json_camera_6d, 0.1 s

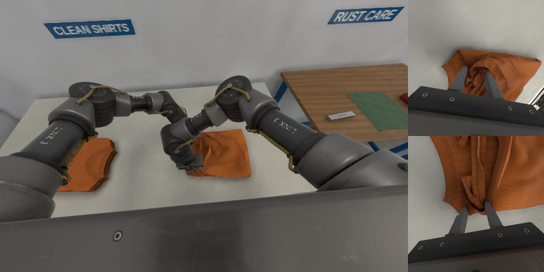R -45 159 709, 18 48 86, 98 -16 -12, 40. L -51 -1 808, 37 47 80, 92 -25 -28, 40. Base. Head -5 58. Camera 735, 0 -53 -85
{"right": {"position": [-0.045, 0.159, 0.709], "rotation": [-0.080, -0.864, 0.497, 0.981, -0.157, -0.116], "gripper": 0.040}, "left": {"position": [-0.051, -0.001, 0.808], "rotation": [-0.071, -0.847, 0.527, 0.924, -0.254, -0.284], "gripper": 0.040}, "base": [0.000, 0.000, 0.000], "head": [-0.088, 1.013]}

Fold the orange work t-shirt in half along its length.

{"right": {"position": [-0.053, 0.158, 0.707], "rotation": [-0.079, -0.865, 0.495, 0.985, -0.143, -0.094], "gripper": 0.040}, "left": {"position": [-0.059, -0.001, 0.806], "rotation": [-0.070, -0.847, 0.527, 0.925, -0.253, -0.283], "gripper": 0.040}, "base": [0.000, 0.000, 0.000], "head": [-0.088, 1.013]}
